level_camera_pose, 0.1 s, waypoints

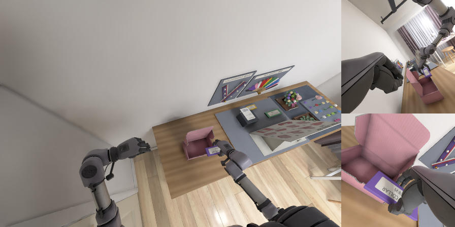R 333 837 173, 0 100 0, -23 0 97, 55, tips 16 12 125, 24 81 125, 5 81 125, -12 43 56, -28 41 51. L -116 589 119, 58 79 20, -72 62 -32, 0, tips 15 -43 122, 21 -53 126, 5 -49 125, -12 -41 60, -27 -39 55. Base. Camera 1722, 0 87 49, 100 0 0
R583709293500600500477500597055t500500500i500500500m500500500r500500500l500500500 L471647280558579520428562468000t500500500i500500500m500500500r500500500l500500500 B500500500

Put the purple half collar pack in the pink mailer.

R572709294499600500469500595041t501512499i500494499m500495499r500499500l500499501 L471647280558579520428561469000t500499501i500503500m500501499l500501499
